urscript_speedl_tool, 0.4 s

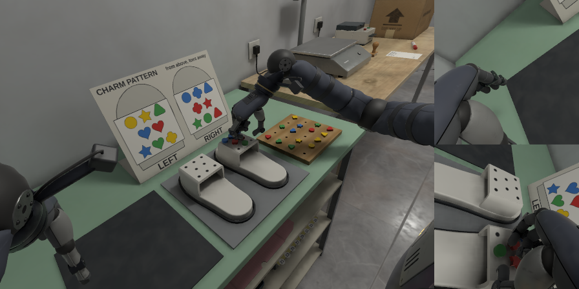R 51 397 579, -2 100 -1, -94 -2 -33, 17, tips 17 25 107, 17 69 107, 7 44 74, -10 40 65, -22 40 58. L -258 317 204, 0 100 0, 68 0 -73, 96, tips 15 12 123, 21 -103 125, 4 -106 126, -13 -107 121, -28 -104 102. Camera 491, -6 58 81, 100 10 0

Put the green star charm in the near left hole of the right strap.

speedl(in_tool([-0.042, -0.215, 0.013, 0.00, -0.02, 0.35]), a=5) # right
rq_move(210) # right
set_thumb([0.000, 0.000, 0.000]) # right
set_index([0.000, 0.000, 0.000]) # right
set_middle([0.000, 0.000, 0.000]) # right
set_ring([0.000, 0.000, 0.000]) # right
set_little([0.002, -0.003, 0.004]) # right
speedl(in_tool([0.000, 0.000, 0.000, 0.00, 0.00, 0.00]), a=5) # left
rq_move(0) # left
set_thumb([0.000, 0.000, 0.000]) # left
set_index([0.000, 0.000, 0.000]) # left
set_middle([0.000, 0.000, 0.000]) # left
set_ring([0.000, 0.000, 0.000]) # left
set_little([0.000, 0.000, 0.000]) # left
